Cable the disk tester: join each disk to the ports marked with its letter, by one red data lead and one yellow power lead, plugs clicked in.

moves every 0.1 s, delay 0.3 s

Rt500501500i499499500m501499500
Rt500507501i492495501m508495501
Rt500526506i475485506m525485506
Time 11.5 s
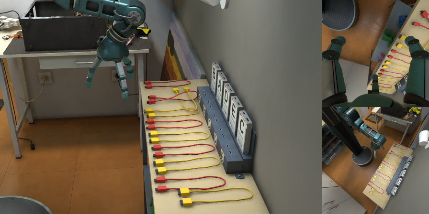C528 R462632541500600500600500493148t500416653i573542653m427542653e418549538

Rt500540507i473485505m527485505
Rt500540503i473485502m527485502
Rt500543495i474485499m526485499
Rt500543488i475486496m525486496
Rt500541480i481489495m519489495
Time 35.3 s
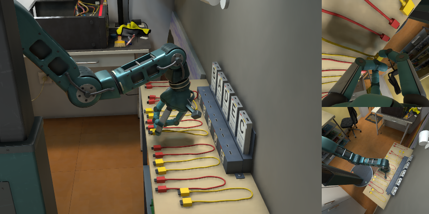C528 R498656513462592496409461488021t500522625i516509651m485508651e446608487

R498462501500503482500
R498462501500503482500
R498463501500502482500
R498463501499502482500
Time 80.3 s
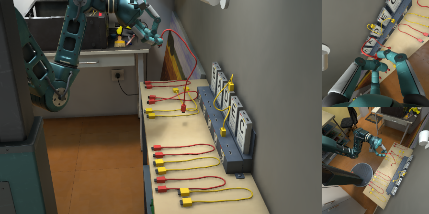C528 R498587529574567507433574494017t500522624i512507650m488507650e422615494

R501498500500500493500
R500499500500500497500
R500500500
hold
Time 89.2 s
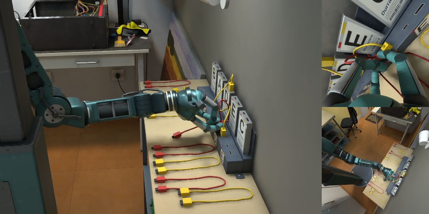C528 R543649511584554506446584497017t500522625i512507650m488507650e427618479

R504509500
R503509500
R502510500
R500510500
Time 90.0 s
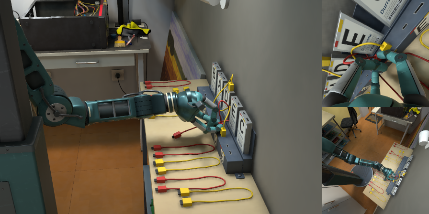C528 R543650511584554505447584495017t500522624i512507649m488507649e428617479

R502507500
R501505500
R501503500
R501501500
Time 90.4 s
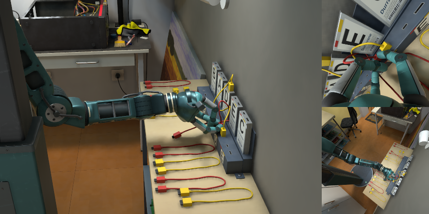C528 R543650511584553505447585495017t500522625i512507649m488507649e428617479

hold
hold
hold
Ri497498497m504498496
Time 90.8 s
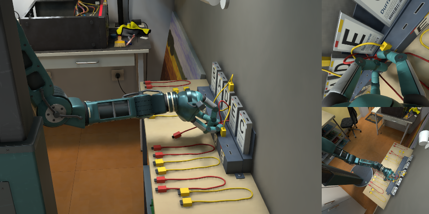C528 R543650511584554505446584495017t500522624i512507649m488507649e427618479

Ri510506499m489506498
Ri511506498
Ri511507498m489506497
Ri513507502m495503501
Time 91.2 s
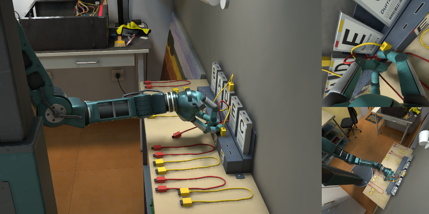C528 R543650511584554505446584495018t500522625i513507649m487507649e427618479

Ri511506505m500500502
Ri502501506m502499503
Ri494496503
Ri489494502
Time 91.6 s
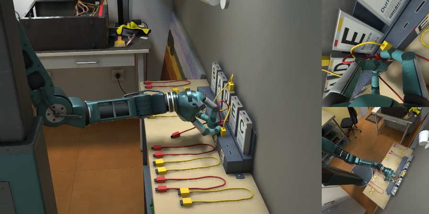C528 R543650511584555506446584495031t500522624i520512645m477513647e427618479

R502500498i489494501m501499500
Ri491495501
Ri497498501
Ri503502499
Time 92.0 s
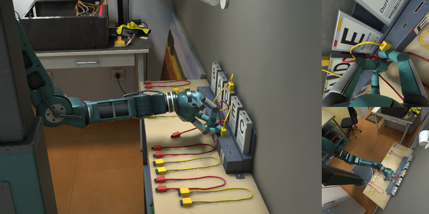C528 R543651511584555505446584495025t500522625i514508649m479512649e427618479

Ri510506498
R500499501i511506498
R496498499i511506497
R490496498500501504500i511507499
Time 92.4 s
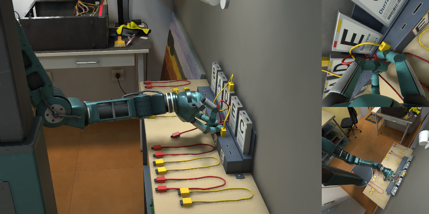C528 R542651511584555505446584495023t500522624i512507650m480512649e427618479

R485493498500502508500i508505501
R483492500500502511500i498499504m500500502
R484494501500502513500i491495503m501500503
R485496501500501514500i490495503
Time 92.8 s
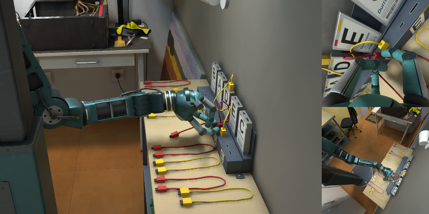C528 R540650510582558505442582496032t500522624i524514647m480511649e425618478

R483497501500501516500
R480497501499501518500
R478496503499500519500i499499501
R477497504500500520500
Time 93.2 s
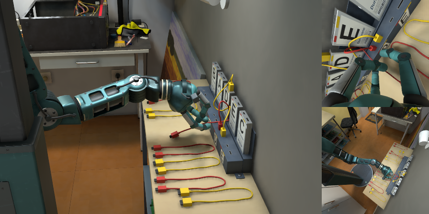C528 R533647510570572503428570498027t500522625i517510651m480511652e422619477

R478499505500499520500
R479500505500498520500
R479503504500497519500
R480506505500496519500
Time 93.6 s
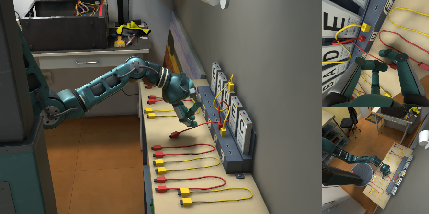C528 R523646512548588503412548498025t500522624i516509652m481511652e423619478

R484512506499495519500
R489516506499495519500
R496517504500494519500
R502515503500493517500
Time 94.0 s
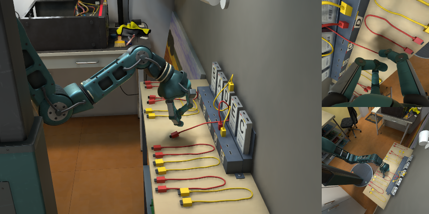C528 R514649514522597505403522493025t500522625i516509653m481511652e428617480

R504511502500494513500
R503506501501497508500
R501502501501499504500
hold
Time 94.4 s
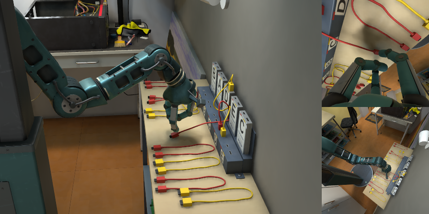C528 R512655516496600505401496484025t500522624i516509653m481511652e437613483

hold
hold
Ri503502500
hold
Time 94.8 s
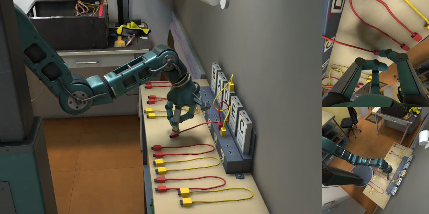C528 R512656516490599506402491482025t500522624i516509653m481511652e441611484

hold
hold
hold
hold
hold
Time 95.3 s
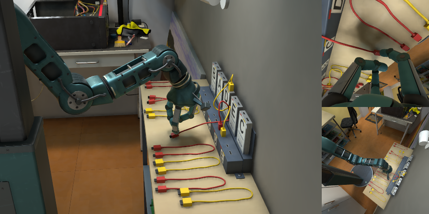C528 R512656516490599506402491482027t500522625i518511653m481511652e441611484

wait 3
R499494500501499496500
R498488499503499492500
R497483500505499488500
R496483501506499486500
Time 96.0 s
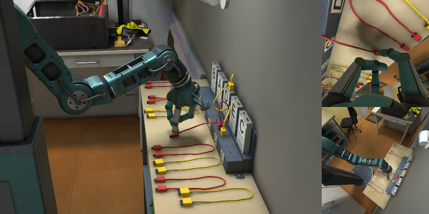C528 R512656516491599506402492482027t500522625i519511653m481511652e441611484

R495498500507499485500
R496515499506500485500
R497518499505500489500
R498512500503499493500
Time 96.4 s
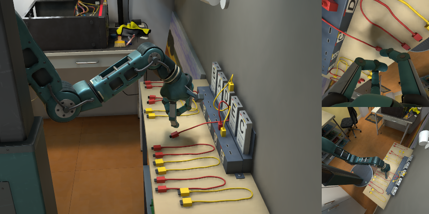C528 R511650517509599513402511481027t500522624i519511653m481511652e434615481

hold
R500503500500500499500
hold
hold
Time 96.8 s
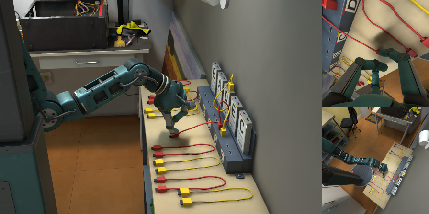C528 R510656516523596519405526481027t500522625i519511653m481511652e423619476

R500505500501502500500
R500511500501504500500
R500513500
R500510501
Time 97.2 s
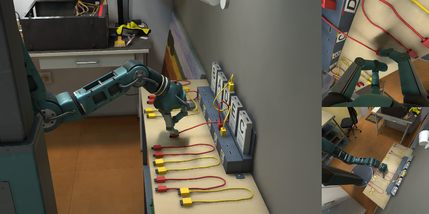C528 R511656516523596519405526482027t500522624i519511653m481511652e422619476

R500507500500501500500
R500505500
hold
hold
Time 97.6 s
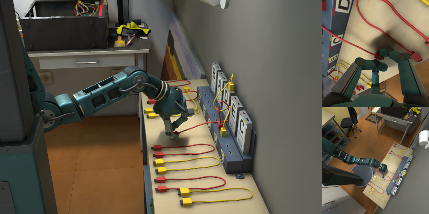C528 R511661517523595518405526485027t500522625i519511653m481511652e421620475

hold
Ri492495500m509495501
Ri478487487m521488489
Ri478487486m522487487
Ri479488485m521488485
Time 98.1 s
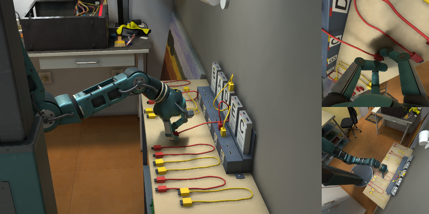C528 R511662517524595518405526486027t500522625i519511653m481511652e421620475

Ri479488484m521488485
hold
Rm521488485
hold
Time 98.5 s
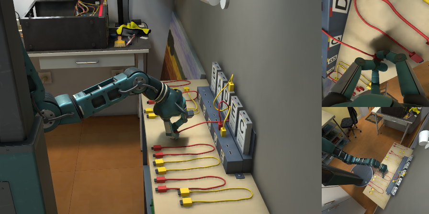C528 R511662517524595518405526486015t500522624i511506650m488507650e421620475

hold
hold
R500494500500500499500
R499487500500500497500
R497476499500501491500
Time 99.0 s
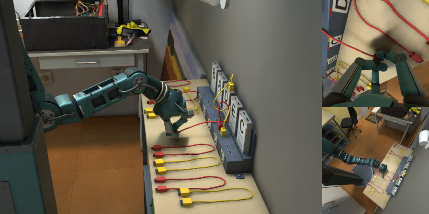C528 R511662517524595518405526486015t500522625i511506649m488507650e421620475

R496466498501503486500
R495458497501504483500
R495455496500503482500
R495454495500503481500
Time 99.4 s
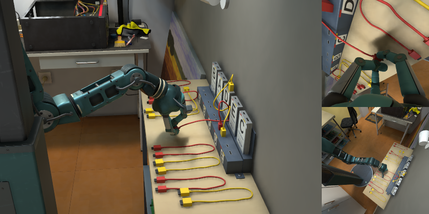C528 R510656516529594518406532486015t500522624i511506649m488507650e419620475

R496454495501503481500
R496454495501503482500
R495454495501503482500
R495455494500503481500
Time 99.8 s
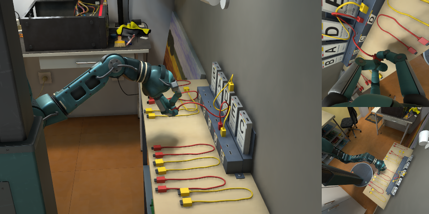C528 R509637515553583516417555491015t500522624i511506649m488507650e410622471

R495455494500503481500
R496455494501503481500
R496456494501503481500
R496459494501502482500
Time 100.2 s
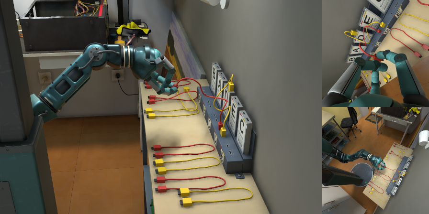C528 R508617512574565514435575495015t500522625i511506649m488507650e405622468

R496462493501502482500
R497468493501503481500
R497476495500503481500
R498490497500502484500
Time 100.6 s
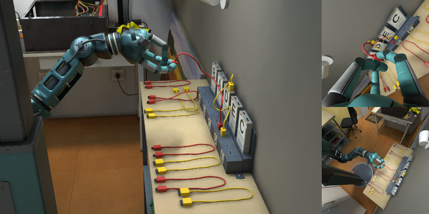C528 R506598510590543512457590498015t500522624i511506649m488507650e402622466

R498500498500501488500
R499503499500500493500
hold
R500499500
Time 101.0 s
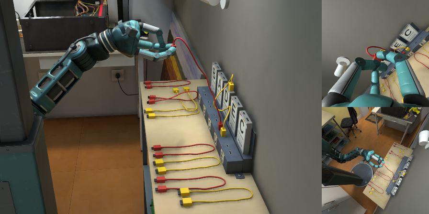C528 R505588507598519508481598499015t500522625i511506649m488507650e399622464

hold
hold
R500499502501502501500
R499502504501503502500
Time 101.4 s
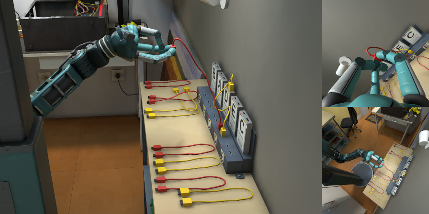C528 R505588507599513509487599499015t500522624i511506649m488507650e398622463

R499517508500505504500
R499534511500506506500
R499545512500506506500
R499550512501506506500
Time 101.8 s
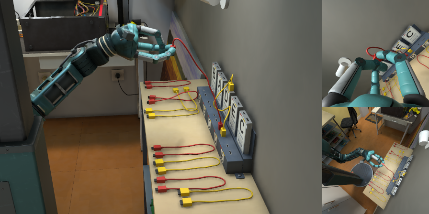C528 R505589508599515506485599500015t500522625i511506649m488507650e399622464

R499552512501506506500
R499552512500506507500
R499552512500506507500
R499552511501506507500
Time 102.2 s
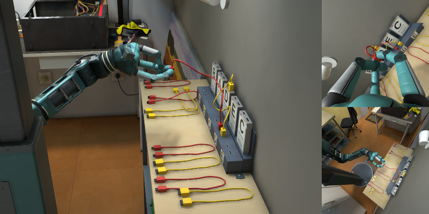C528 R504609513597523497477597503015t500522624i511506649m488507650e401622465

R499552511501507507500
R499551510500507507500
R500549509500506507500
R500547508501506507500
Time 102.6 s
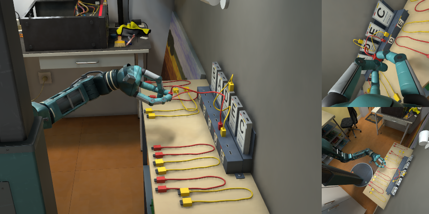C528 R504631518594532489469595506015t500522624i511506649m488507650e406622471

R500539507501506507500
R500531506500506507500
R501521503500504505500
R500513501500503503500
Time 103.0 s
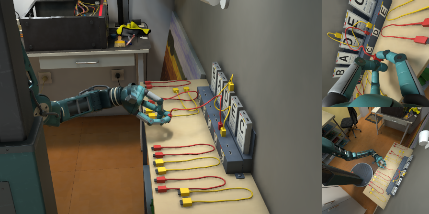C528 R504651521589540480461592510015t500522625i511506649m488507650e412620481

hold
hold
hold
hold
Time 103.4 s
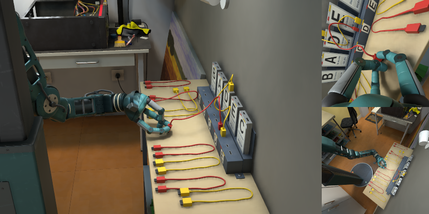C528 R504660522586545475457589513015t500522624i511506649m488507650e416618489

Ri511506498m488507499
Rm489506498
Ri511506498m489506498
Ri509505501m493504501
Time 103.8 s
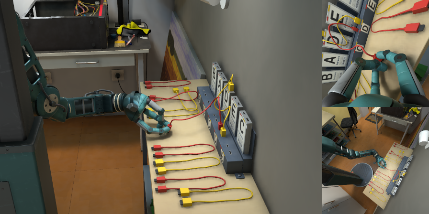C528 R504659522586545475456589513015t500522625i511506649m488507650e416618489

Ri502501504m500500503
Ri498499504m503498504
Ri496498504
Rm503498501
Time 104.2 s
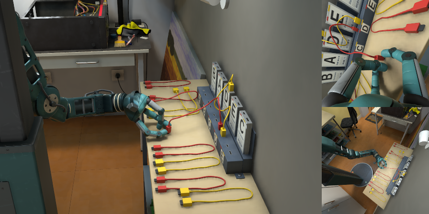C528 R504659522586545475456589513033t500522624i523513647m477513649e416618489

Ri498499501
hold
hold
hold
